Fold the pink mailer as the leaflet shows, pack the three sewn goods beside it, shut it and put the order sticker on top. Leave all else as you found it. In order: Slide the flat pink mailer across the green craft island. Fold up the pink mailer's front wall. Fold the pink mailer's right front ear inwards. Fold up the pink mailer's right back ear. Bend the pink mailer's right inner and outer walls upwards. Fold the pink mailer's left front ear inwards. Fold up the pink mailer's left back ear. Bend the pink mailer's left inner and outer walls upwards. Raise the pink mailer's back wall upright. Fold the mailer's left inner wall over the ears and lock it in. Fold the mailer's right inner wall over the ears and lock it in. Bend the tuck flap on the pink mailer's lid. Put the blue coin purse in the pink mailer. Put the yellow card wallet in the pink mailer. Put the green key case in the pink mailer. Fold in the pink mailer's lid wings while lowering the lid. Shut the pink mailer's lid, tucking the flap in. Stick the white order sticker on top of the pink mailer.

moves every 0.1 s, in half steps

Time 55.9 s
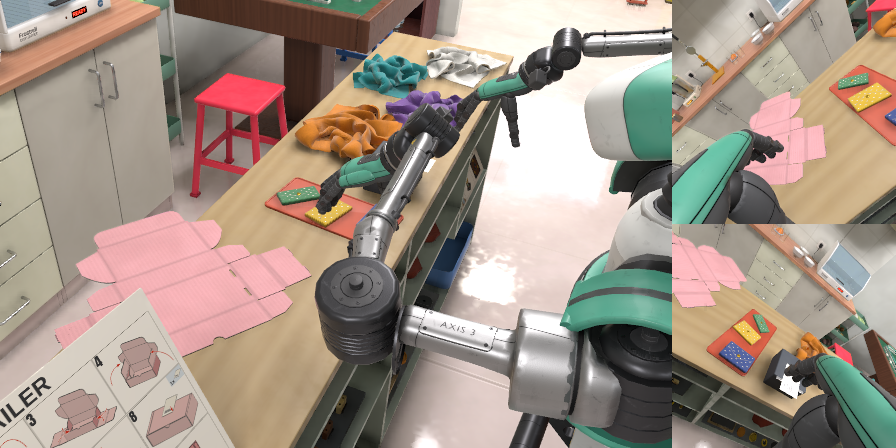C536 R582657545500600500413500549096t515488623i521606624m504606625r487607622l472604602e681593504 L518662481500600501588500452096t515512623i521394624m504394625r487393622l472396602e512631389

hold
B502498500
B508494500
B517489500
B525484499
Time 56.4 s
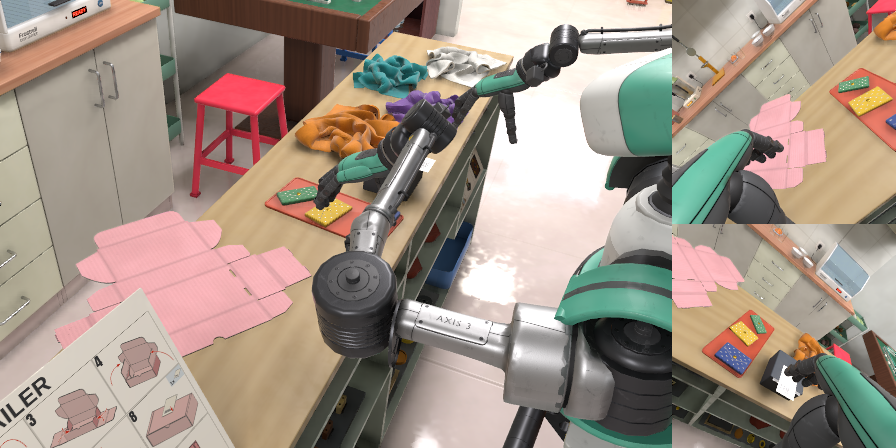C536 R581656547499600501413499549096t515488623i521606624m504606625r487607622l472604602e679593507 L517661483500600501588501452096t515512623i521394624m504394625r487393622l472396602e510631392

B531479499
B536475499
B539473500
B540472500
B539473499
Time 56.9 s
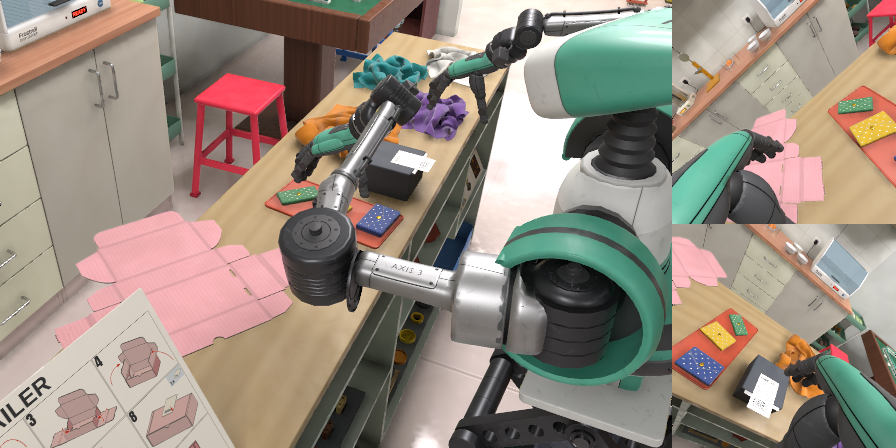C536 R569657571500600500413500549096t515488623i521606624m504606625r487607622l472604602e669593527 L506662506500600501588500452096t515512623i521394624m504394625r487393622l472396602e500631412

B536476499
B531479499
B524483500
B516489500
B508495500
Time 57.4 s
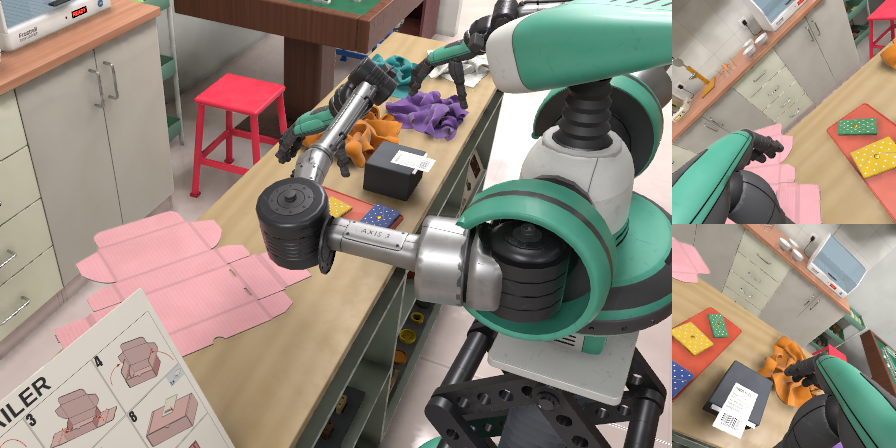C536 R562657585500600500413500549096t515488623i521606624m504606625r487607622l472604602e662593543 L498662521501600500587500451096t515512623i521394624m504394625r487393622l472396602e492631428

hold
hold
hold
hold
hold
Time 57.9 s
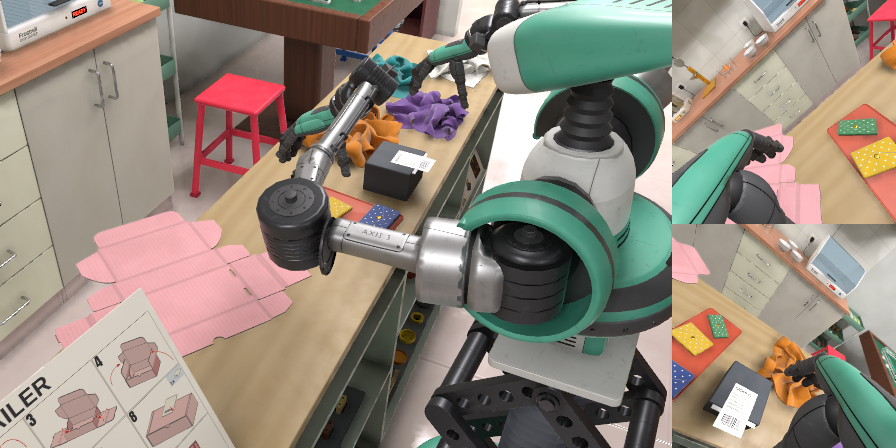C536 R563656584500600500413499549096t515488623i521606624m504606625r487607622l472604602e661593543 L499662520500600501587500451096t515512623i521394624m504394625r487393622l472396602e492631429

Rt502501500i500502499
R501498498t527518502i501506497m500506499r500502499 L501498498
Rt554548492i503523487m500519496r499511496l498503498 L501498498
Rt556575473i505533478m500534488r497525488l495508495
Rt524588456i505533475m500533484r496528484l491514489
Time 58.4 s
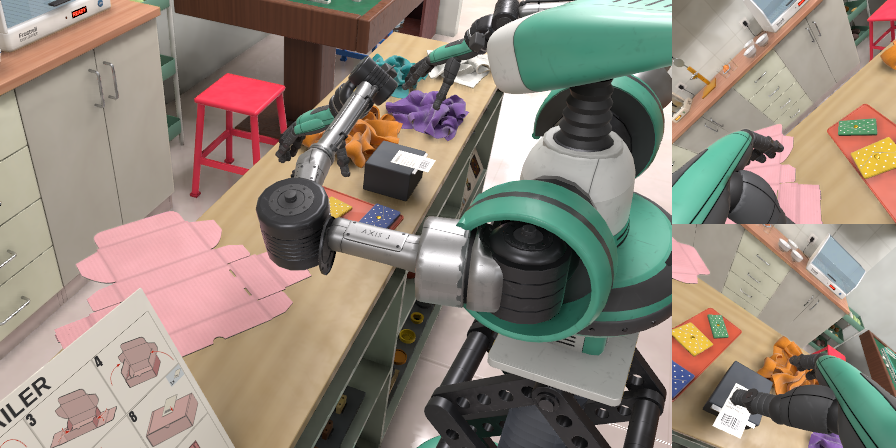C536 R563656584500600500413500549070t577547608i525629611m504634618r485625614l469608600e661593543 L499662520500600501587500451096t515512623i521394624m504394625r487393622l472396602e492631429

Rt489571459i503521480m501521486l491515486
Rt477541476i501508491m501510491r498510492l494509490
Rt484515492i500500499m500506495r499506495l497506493
Rt494500503i501497503m500487510r500498502l498504495
Rt494490512i502486511m500431519r502458519l501485510
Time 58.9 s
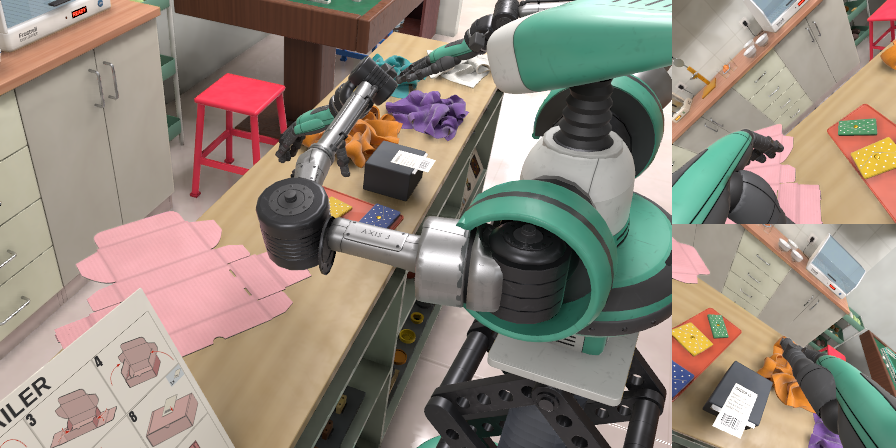C536 R563656585500600500413500549026t558602576i526638603m504648608r483641603l461621588e661593543 L499662520500600501587500451096t515512623i521394624m504394625r487393622l472396602e492631429

Rt487484516i503481513m501395486r506409503l509442514
Rt478481514i502480512m501415448r507406457l516419485
Rt480488507i501488506m501461442r504444441l514439454
Rt488492503l509477456
Rt496497501i500498500m500500490l503499477
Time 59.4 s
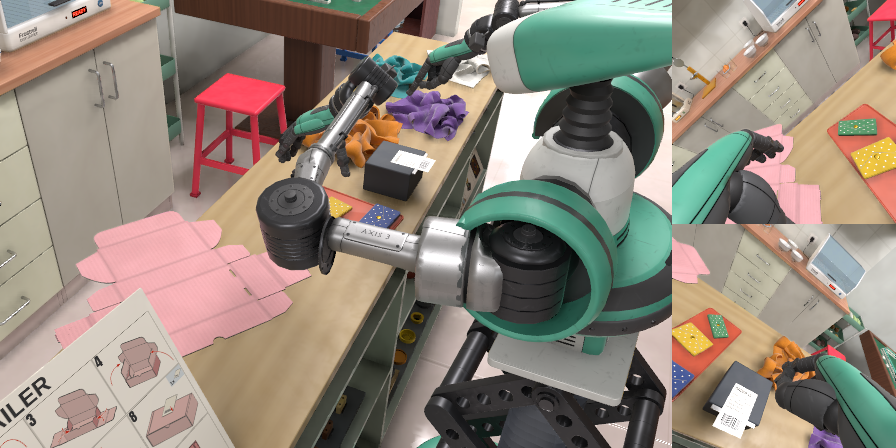C536 R563656585500600500413500549000t533580595i528609623m505540566r490537564l478537559e661593543 L499662520500600501587500451096t515512623i521394624m504394625r487393622l472396602e492631429

Rt500497501i501501499m500501497r500501494l500501493
Rr500501495
Rt500499500m500500499r500501497e505518505
Ri500504498e510530511
R498500499e509534513 L499500498t500498501i500502501m500502500r500502500l500501501
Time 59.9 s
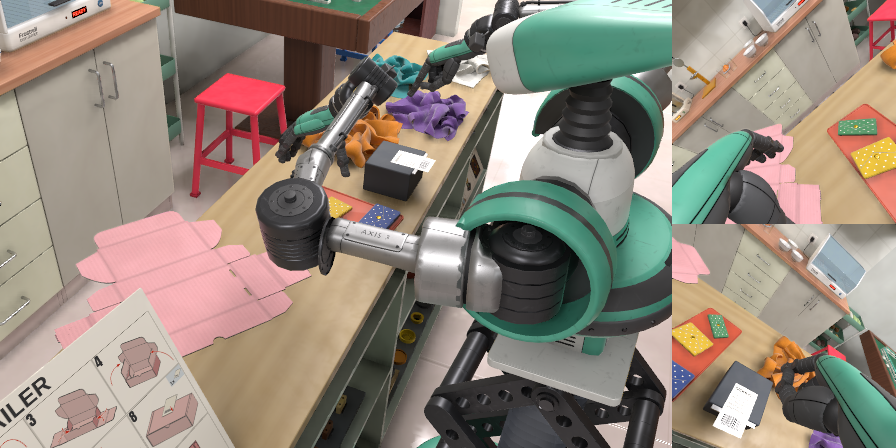C536 R562656584500600500413499549000t533578595i528606624m505540564r490538559l478537555e662596544 L499662520500600501587500451096t515512623i521394624m504394625r487393622l472396602e492632429

R488506489e500522515 L487504488t500493501i500507501m500508500r500508500l500505503
R472516472 L468514471t500489501i500511501m500512500r500512500l500508504
R450524454 L442522452t500488500i500513500m500512500r500512500l500508504
R436532438500498500500 L426532435t500496501i500501500m500501500r500505500
R427538431 L417534429t500485501i500507501m500504500r500505500l501505502
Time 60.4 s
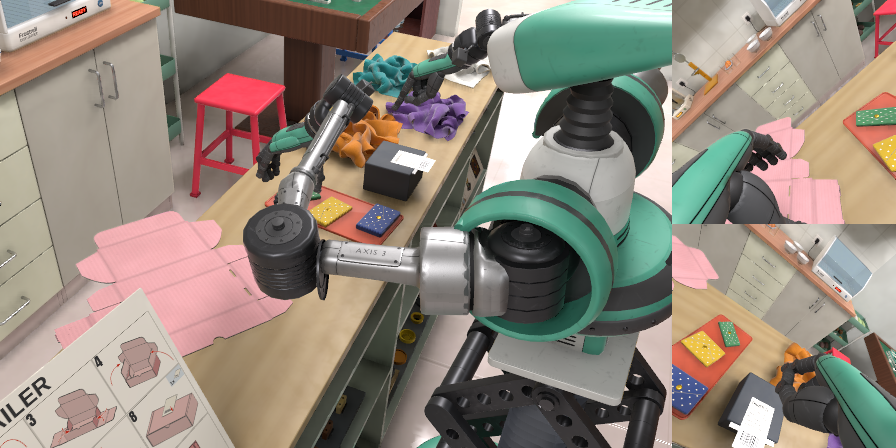C536 R552662574500600500413500549000t533578595i528606624m505540564r490538559l478537555e658601551 L487667510500600501587500451079t515500625i521406626m504405625r488407622l472405607e489634417

R427538431500498500500 L418536427498500501500t500496500i500503500m500504500l500501500e487512414
R427538431500498500500 L419534429495500503500t500490500i500506500m500504500l500503501e492506419
R429538434 L419534429493500504500t500505499i500497499e498504427
R429538434 L419534431493500504500t500504500i500499500m500501500l501503501e503506435
R429538434499498502500 L417534429493500504500l501501501e504504437
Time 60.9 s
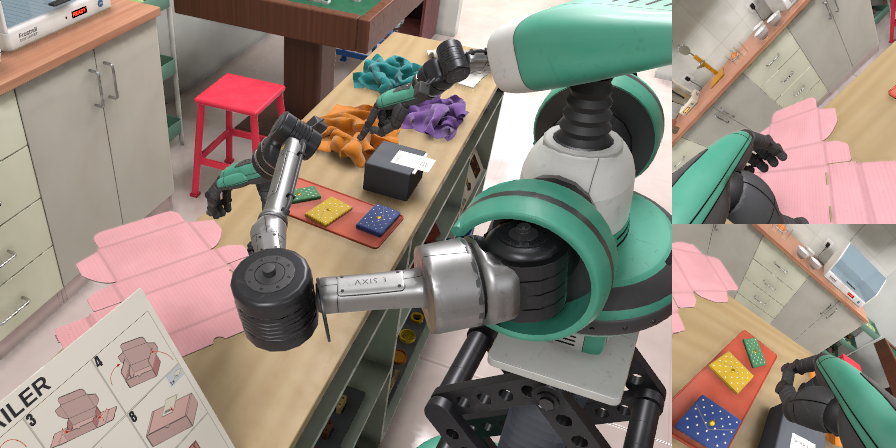C536 R533672557500600500412500548000t533578595i528606624m505540564r490538559l478537555e640630566 L466676492498600496587500451071t515495625i521410626m504410625r488410622l473409608e487637397

R427538431 L418536427491500504500t500501500i500501500e507506444
R426536429 L417534429493500504500l500499500e508502446
R424536428 L419532429493500504500
R426538429500498500500 L419536429493500504500
R427538431 L419534429493500504500
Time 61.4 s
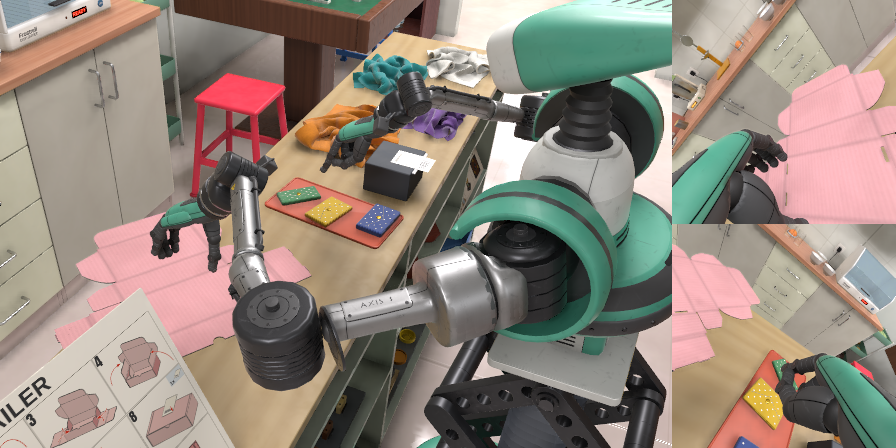C536 R514682539500600500411500546000t533578595i528606624m505540564r490538559l478537555e613658564 L444685474494599489587500451070t515495625i521411626m504410625r488410622l473408608e490638384

R427538431500498500500 L419534431493500504500
R427540431 L417538439493500504500
R427542431500498500500 L414544448493500504500
R429550438499498502500 L412554466492500506500e496508522
R432558445499498502500 L409560484492500506500
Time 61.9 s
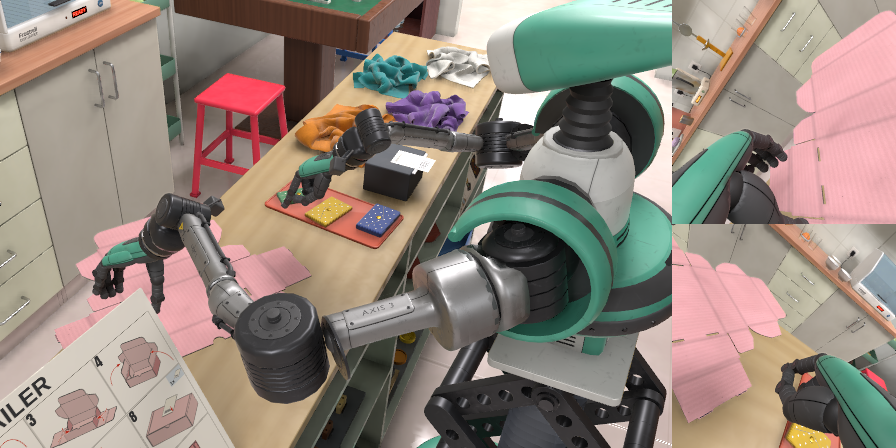C536 R496693523501600500411501545000t533578595i528606624m505540564r490538559l478537555e591668553 L422696460491598483587499451070t515495625i521411626m504410625r488410622l473408608e491640382

R440572461499498502500 L412564506492500506500
R450584477 L418568522493500504500
R465580491499498502500 L431556527
R476562498 L449540522499500504500
R489536501 L472522511
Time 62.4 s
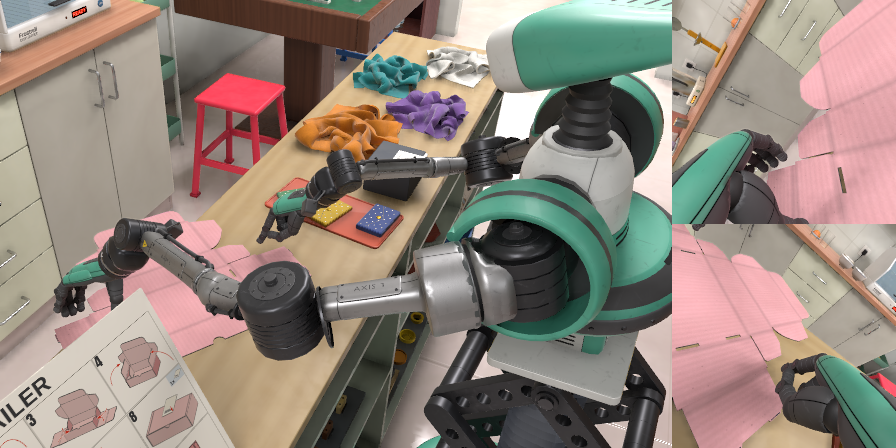C536 R485711518501600500410501543000t533578595i528606624m505540564r490538559l478537555e584673544 L404710464489597479587499452070t515495625i521411626m504410625r488410622l473408608e489645402

L492508506
hold
hold
hold
hold
R499506496 L499504502
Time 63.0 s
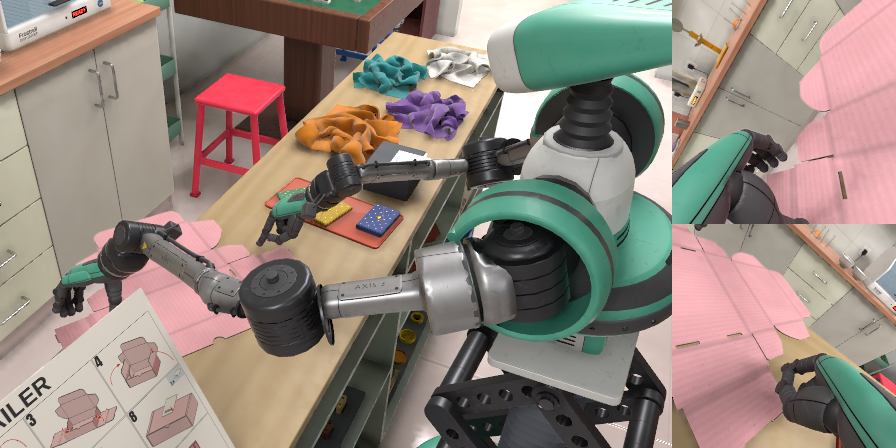C536 R485712518500600500410500543000t533578595i528606624m505540564r490538559l478537555e585674544 L404711465488597479587500451070t515495625i521411626m504410625r488410622l473408608e490646404

R499518489 L497512503
R497524487 L497514505498500499500
R498516491 L497510505
R499508496i501503498 Lt501499500
Ri502503498 L500506500
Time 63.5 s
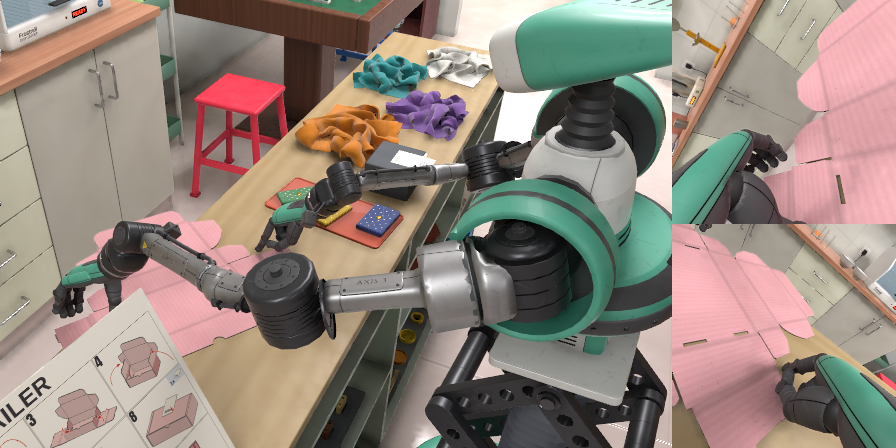C536 R485715516499600500410499544000t533578595i527607624m505540564r490538559l478537555e585675543 L403712465489597478587499452072t513497624i521411626m504410625r488410622l473408608e490646408

R499504496i502503497 L504504499t502498500
R501504488 L513504497t503498500
R502502486i502502497 L518504496t503498500
R503502495i501501497 L519504491t504499500
R502500507501498498500 L521504489502502501500
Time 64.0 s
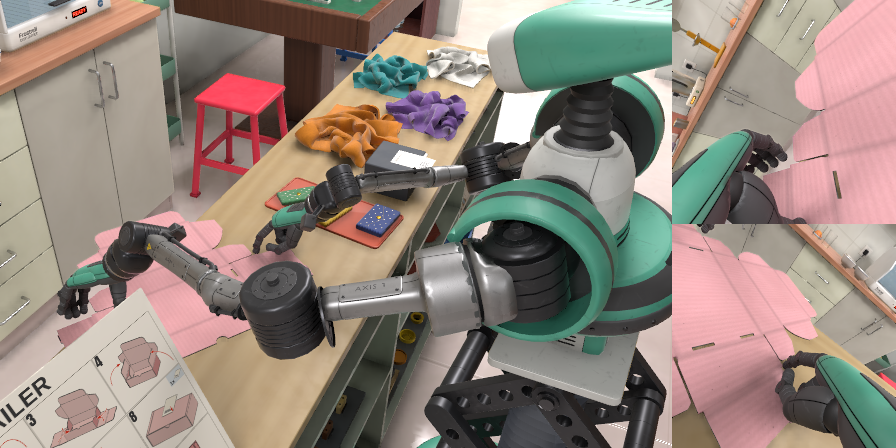C536 R485715514499600500410499544000t533578595i529611620m505540564r490538559l478537555e584676542 L406712465489597478587499451068t513493624i521411626m504410625r488410622l473408608e490646403

R504500516501496498500 L525504484502504501500t504502500
R504500518500494500500i500499500 L528504480500506500500t504503500
R504502518498494499500i500501501 L531504477501506498500
R504502518500494500500i499501502 L535502478499506496500t503503500
R503502519500496500500i499498503 L537500477496506493500
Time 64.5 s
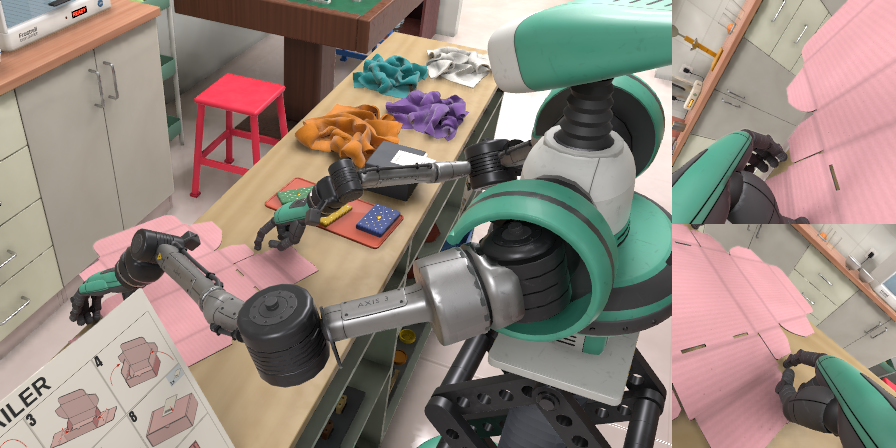C536 R486716518500600500408500540000t533578595i530612619m505540564r490538559l478537555e587675545 L412712461488597479585499448069t516495624i521410625m504410625r488410622l473408608e490646392

R504504518500494500500 L538498475493506488500t500502501
R503504519501494498500i498496502 L538496475490506485500t498500500i500502500
R504504518501494498500i498496502 L535498476491506485500t497499500
R502502515499496498500 L533500478
R502504509499496498500 L525502482497504495500i501503500
